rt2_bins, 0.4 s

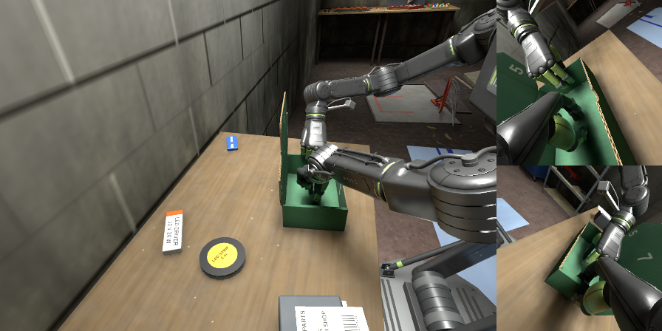R 472 -99 845, 4 0 -100, -2 100 0, 4, tips 15 36 123, 23 55 123, 6 56 121, -10 43 55, -22 42 51. L 474 23 816, 3 -2 -100, -18 98 -2, 17, tips 16 -37 121, 22 -67 124, 6 -70 125, -10 -40 66, -21 -39 60. Base. Camera 522 658 1356, 18 -81 -56, -98 -18 -6

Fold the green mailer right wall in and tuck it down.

0 128 128 124 129 128 127 255 128 128 128 128 128 128 128 128 128 128 128 128 128 128 128 128 128 128 128 128 128 159 127 143 131 129 126 128 128 128 128 128 128 128 128 128 128 128 128 128
